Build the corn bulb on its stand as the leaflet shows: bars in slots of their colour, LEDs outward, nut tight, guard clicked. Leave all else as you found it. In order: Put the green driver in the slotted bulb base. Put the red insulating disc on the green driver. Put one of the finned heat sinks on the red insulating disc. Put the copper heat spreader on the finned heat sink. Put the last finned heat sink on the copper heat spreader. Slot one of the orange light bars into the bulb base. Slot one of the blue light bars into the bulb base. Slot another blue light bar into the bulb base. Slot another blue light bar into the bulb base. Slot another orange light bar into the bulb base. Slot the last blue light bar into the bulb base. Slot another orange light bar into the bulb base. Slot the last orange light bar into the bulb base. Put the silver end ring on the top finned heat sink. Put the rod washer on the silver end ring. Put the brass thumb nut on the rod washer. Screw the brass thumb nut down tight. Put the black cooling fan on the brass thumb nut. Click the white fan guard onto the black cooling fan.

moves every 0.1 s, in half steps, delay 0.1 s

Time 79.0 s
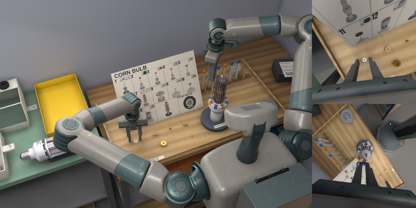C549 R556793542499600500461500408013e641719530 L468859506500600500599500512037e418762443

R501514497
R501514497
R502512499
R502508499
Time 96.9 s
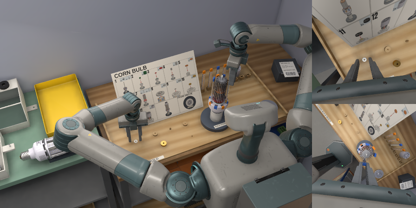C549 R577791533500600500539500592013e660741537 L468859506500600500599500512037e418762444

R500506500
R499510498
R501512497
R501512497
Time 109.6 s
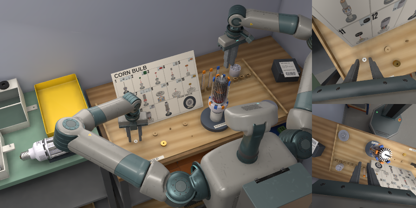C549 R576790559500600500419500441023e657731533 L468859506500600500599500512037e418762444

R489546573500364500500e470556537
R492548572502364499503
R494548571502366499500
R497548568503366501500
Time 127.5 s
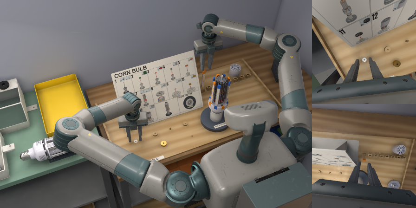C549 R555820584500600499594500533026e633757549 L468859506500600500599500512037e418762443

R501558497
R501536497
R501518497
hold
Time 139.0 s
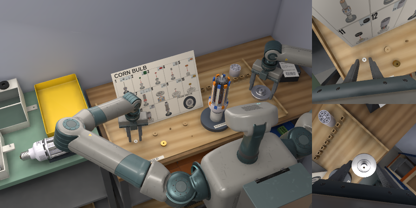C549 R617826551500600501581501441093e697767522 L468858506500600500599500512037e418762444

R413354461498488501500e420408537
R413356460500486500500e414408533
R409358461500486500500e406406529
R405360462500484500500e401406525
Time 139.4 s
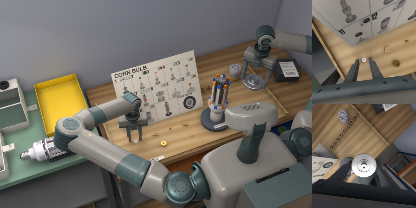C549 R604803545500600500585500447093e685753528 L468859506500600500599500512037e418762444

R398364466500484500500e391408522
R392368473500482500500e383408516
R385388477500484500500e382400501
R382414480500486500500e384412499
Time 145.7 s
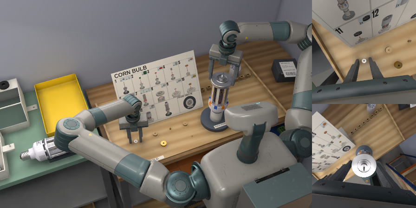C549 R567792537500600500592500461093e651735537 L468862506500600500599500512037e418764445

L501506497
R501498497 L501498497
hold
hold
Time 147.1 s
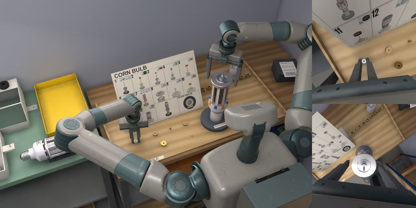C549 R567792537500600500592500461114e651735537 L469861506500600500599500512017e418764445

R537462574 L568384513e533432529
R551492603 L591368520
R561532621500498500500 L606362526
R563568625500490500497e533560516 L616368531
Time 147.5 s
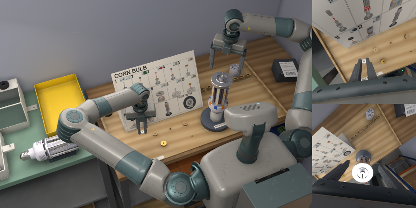C549 R572787549499600500592500461114e654736537 L479844509500600500599500512017e422754448

R560590623502480499500 L621374535
R553600621502470499484 L626380538e591422571
R550604618504466499500 L632384540e600424572
R546606620502464499485 L632388542e605428568
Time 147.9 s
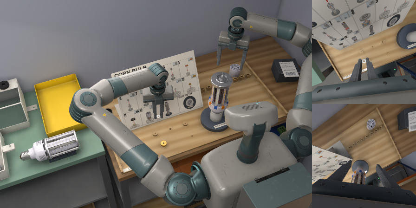C549 R581801570499600499596500471096e660746540 L499823515500600500599500512017e434741458

R545604622502464499500 L635392544e611436566
R545604622502466499500 L633392544
R545602622504468499500 L633392544
R546604620504470499500 L632390542
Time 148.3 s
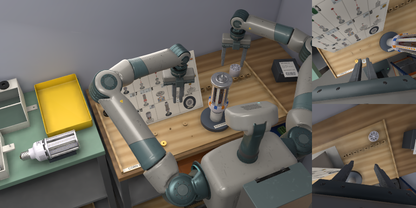C549 R589818590500600498600500490081e660757543 L520805523500600499599500512017e452729469

R549604616504472501500 L632388540e629450546
R549604610503476501500 L631386539
R549598602503480501500 L631386539502498499500
R542588583504484499500 L630392535
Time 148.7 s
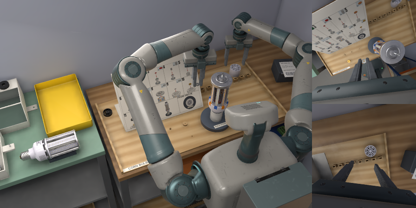C549 R597835609500600498600501505081e656767547 L542787530500600499599500512017e472721477

R530572558504488499500 L627404534e645474525
R517550532 L610436527
R505526515 L584482518
L552518510
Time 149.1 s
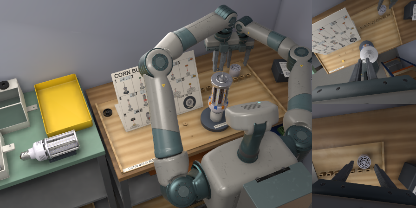C549 R602847619500600499599500512081e651775549 L562773536500600499599500512017e495715481

L523534505
L505528503
L499516498
hold
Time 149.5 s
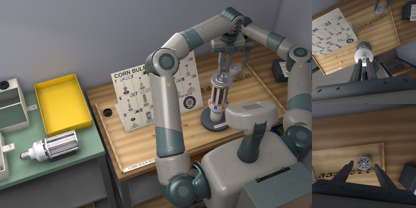C549 R602848619500600500599500512081e650775549 L567778537500600500599500512017e501717484

hold
hold
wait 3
R499496496 L496498495
R496496495
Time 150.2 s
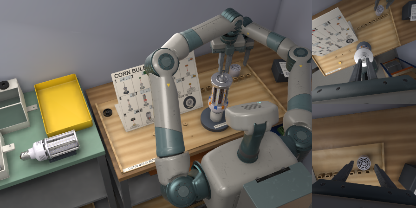C549 R602848619500600500599500512081e651775549 L567778537500600500599500512017e500718484

hold
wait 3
L499500496
hold
L499504496
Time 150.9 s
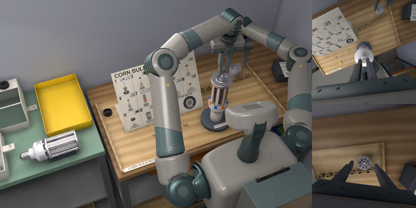C549 R601848619500600500599500512081e651775549 L567778537500600500599500512017e500718484

L499508496
L499512496
L499512496
L499512496
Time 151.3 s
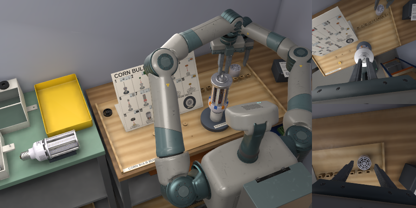C549 R601848619500600500599500512081e651775549 L567780537500600500599500512017e500718484

L499512496
L499512496
L499512496
L499512498
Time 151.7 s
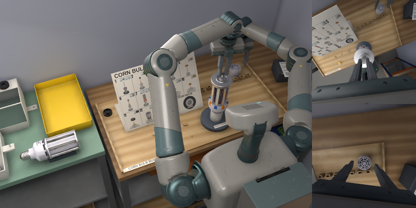C549 R601848619500600500599500512081e651775549 L567782537500600500599500512017e499719485

L499512498
L499512498
L499512496e503504503
L499512496
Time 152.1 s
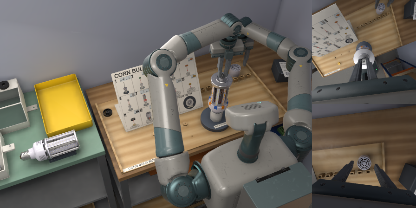C549 R601848619500600500599500512081e651775549 L567784537500600500599500512017e499720485

L499510496
L499508496
L497506497
hold
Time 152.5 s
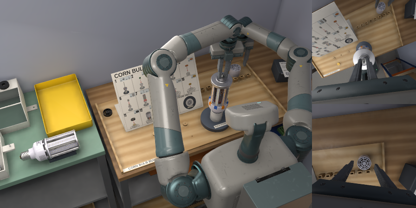C549 R601848619500600500599500512081e651775549 L567786537500600500599500512017e499720485

hold
L499498496
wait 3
L499498496500500500521
hold
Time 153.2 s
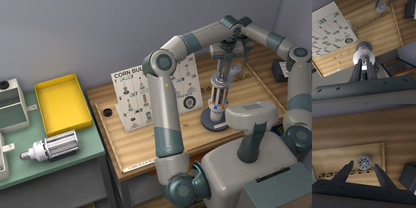C549 R601848619500600500599500512081e651775549 L567786537500600500599500512017e498720485

hold
R499496498
hold
L500482487
L499462471
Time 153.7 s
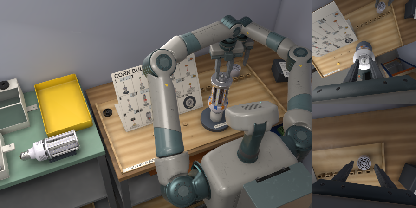C549 R601848619500600500599500512081e651775549 L567786537500600500599500512038e498720485

L487454441
L468464411
L441504393500496500500e415470453
L418546392500490500500e396484453
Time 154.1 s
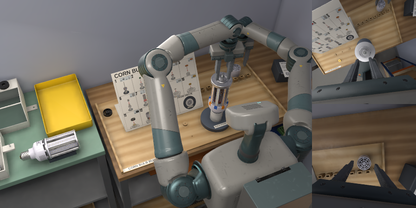C549 R602848619500600500599500512081e650775549 L564780528500600500599500512038e495716481

L401586406500482500500e387502460
L394610423498474501505e391520469
L393626445498468501500e401534480
L395632463498462501508e410542488
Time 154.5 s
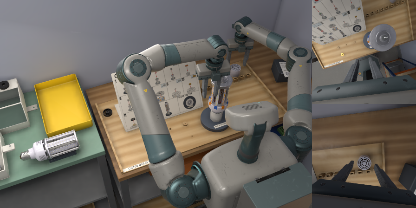C549 R601847619500600500599500512081e650775549 L549794513500600501597500523043e477714473

L394636480498460501500e418550494
L394634491500460500500e423556496
L391634490500464500500e422560494
L389632484500470500500e422564492
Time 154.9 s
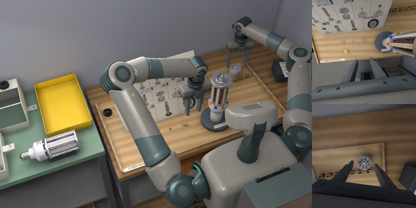C549 R601848619500600500599500512081e651775549 L532816510500600500590500543046e463721471

L390632473500476500500e420566487
L392630466500482500500e420570482
L396624461500486500500
L404616460500488500500
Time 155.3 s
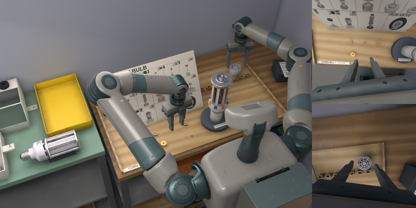C549 R601848619500600500599500512081e651775549 L514838507500600500583500555046e450731469

L421598465
L442580473501494502500
L467552484
hold
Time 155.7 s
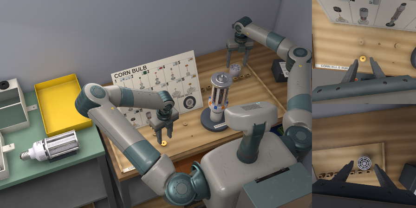C549 R601847619500600500599500512081e651775549 L502854502500600500581500559046e439742465

hold
L499500498
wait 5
L500498500
hold
hold
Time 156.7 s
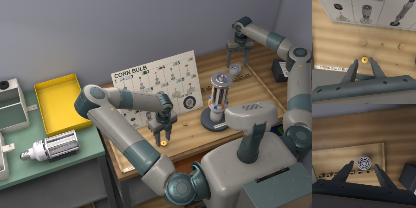C549 R601848619500600500599500512081e651775549 L501856501499600500580501560046e438744465

hold
L501514497e494524508
L504526499499500498500e487546511
L504534499e485552511
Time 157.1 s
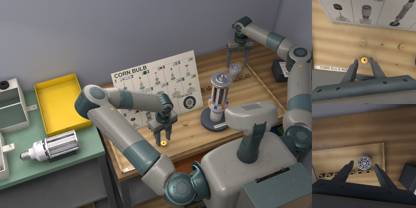C549 R601847619500600500599500512081e651775549 L501857501499600500580501560046e438744466

L502530499
L501520497
hold
hold
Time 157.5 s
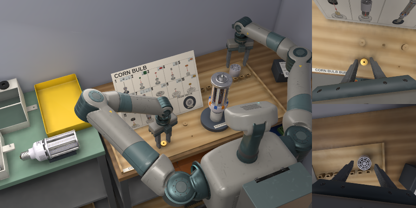C549 R601848619500600500599500512081e651775549 L501862502500600500580500560046e437751467

hold
hold
L499498498502498499467
hold
hold
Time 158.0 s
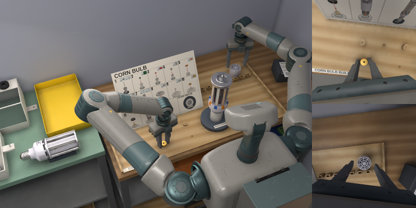C549 R601848619500600500599500512081e651775549 L501862501500600500580500560027e436752467

L499498498500500500500
L505482503
L514454510
L528416522
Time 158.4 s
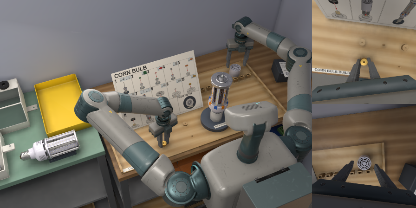C549 R601848619500600500599500512081e651775549 L502861502500600500580500560026e436751467

L545384534
L559362544e551422508
L567352549500498500500e561418511
L571350550500488500500e567418511
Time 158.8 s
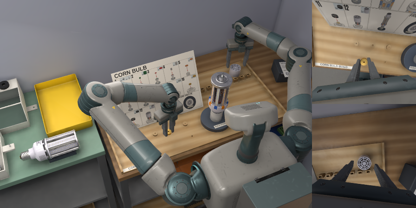C549 R601848619500600500599500512081e651775549 L509843508500600500580500560026e441742467

L574352551500474500500e571422512
L576354551500460500500e578424512
L580358551502450499500e586424511
L586360549502444499500e594426511
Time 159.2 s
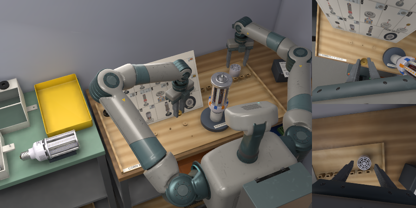C549 R601848619500600500599500512081e651775549 L521819516500600500570500571026e453728469

L590364550502442499500e603430512
L597368550502440499500e614436513
L603374550502438499500e623442514
L609378550502440499500e630450516
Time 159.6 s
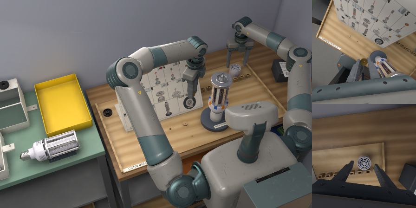C549 R601848619500600500599500512081e651775549 L536797525500600500543500590026e469716471

L615384548502446499500e637460518
L618396545502460499500e636476522
L617412541e633492527
L599442532e610504527
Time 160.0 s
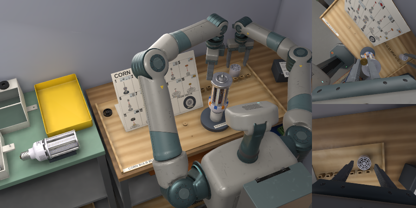C549 R602848619500600500599500512081e651775549 L554779534500600500516500599026e491708473

L570478519
L539510508
L515524499
L503522497499500498500
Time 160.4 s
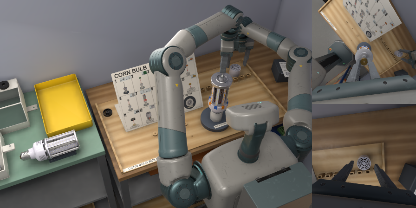C549 R602848619500600500599500512081e650775549 L566775537499600501514500599026e505708476

hold
L499504498
hold
L499500496
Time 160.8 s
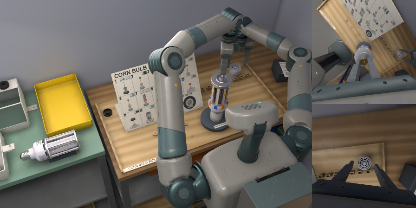C549 R601848619500600500599500512081e650775549 L566778537500600500513500599026e505709477

hold
hold
L499500496
L499502496
L501506496
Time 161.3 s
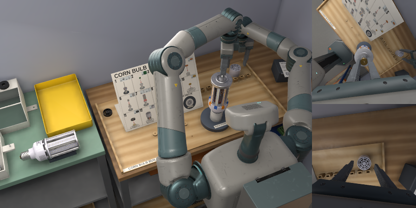C549 R601848619500600500599500512081e650775549 L566778537500600500514500599026e505709477

L499508496
L499510496
L499512496
L499512496
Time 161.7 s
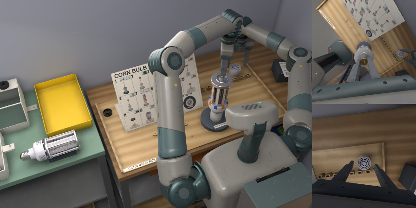C549 R601848619500600500599500512081e650775549 L566779537500600500514500599026e505710478

L499512496
L499510496
L499510496
L499510496
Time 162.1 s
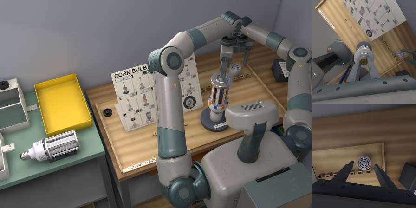C549 R601848619500600500599500512081e650775549 L566781537500600500513500599026e504710478

L499510498
L499512498
L499514496
L499512496
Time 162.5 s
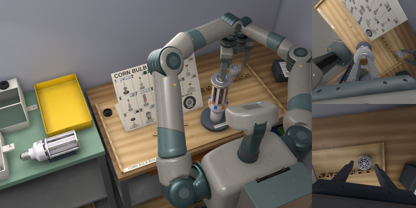C549 R601848619500600500599500512081e650775549 L566783537500600500513500599026e504711479

L499510496
hold
L499498496
hold
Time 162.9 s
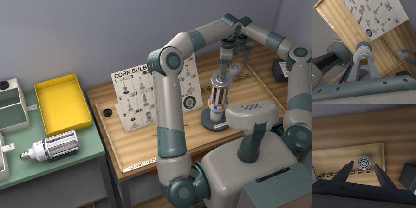C549 R601847619500600500599500512081e650775549 L567784537500600500513500599026e504711479

hold
hold
hold
hold
L499498496500548500500
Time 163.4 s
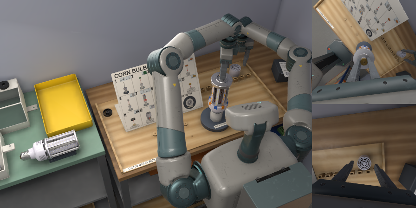C549 R601848619500600500599500512081e650775549 L567784537500600500514500599026e504711479

L498498494500596500500e480534528
L498498494500636500500
L498498494500650500500e475552538
L498498494500654500500
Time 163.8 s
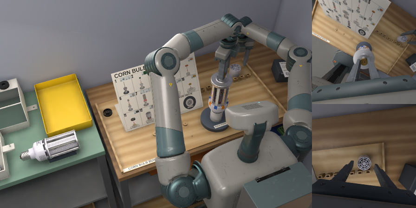C549 R601848619500600500599500512081e650775549 L567784537500600500560500580026e501715482

L498498494500656500500e482554535
L498498494500656500500
L496498493500656500500e488552534
L496498493498656501500e492552532
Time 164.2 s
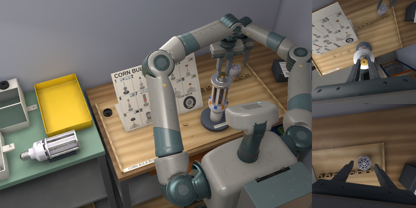C549 R602848619500600500599500512081e651775549 L567784537500600501600500506026e497723487

L496498493498656501500e495548529
L496498493499656503500e499548528
L496498493501656502500e501548527
L496498495501656502500e502546525
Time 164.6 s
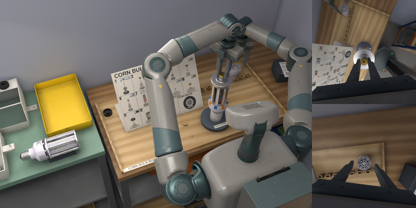C549 R602848619500600500599500512081e651775549 L567784537500600500569500428026e495730491

L494498496499656503500
L497498497498656501500e505542522
L499498496498656501500
L499498496500656500500
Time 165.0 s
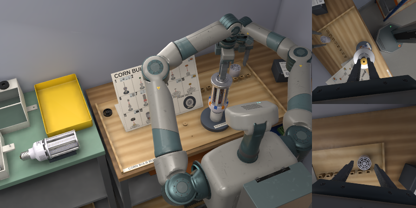C549 R601848619500600500599500512081e651775549 L566784537500600500489500401023e495737495

L498498494500656500500e506538517
L498498494500656500500
L498500494501656502500
L498500494501656502500e509530514
